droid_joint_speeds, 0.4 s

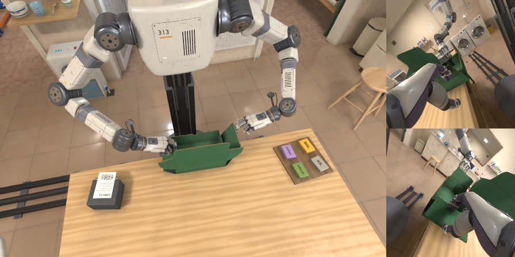R joints 0 52 -41 114 86 -48 -70, 298 -123 883, 1 25 -97, -1 97 25, 44, tips 15 19 124, 25 79 125, 7 75 125, -10 40 66, -22 39 60. L joints -25 56 -9 105 117 -62 -102, 278 247 897, 2 -43 -90, -3 90 -43, 58, tips 15 -10 125, 24 -84 125, 6 -83 125, -10 -41 66, -21 -39 60. Torso joints 846. Base. Camera 804 -64 1762, -56 8 -82, 19 98 -4

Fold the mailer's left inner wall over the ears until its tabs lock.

[0.00, 0.00, 0.00, 0.00, 0.00, 0.00, 0.00, 0.71, 0.000, 0.000, 0.000, -0.001, -0.005, 0.000, 0.000, 0.000, 0.000, 0.000, 0.000, 0.000, 0.000, 0.000, 0.000, 0.52, -0.15, -0.41, 0.12, -0.39, 0.00, 0.45, 0.39, 0.000, 0.000, 0.000, 0.000, 0.000, 0.000, 0.003, -0.002, 0.000, 0.000, 0.000, 0.000, 0.000, 0.000, 0.000, 0.000, 0.000, 0.000, 0.000]
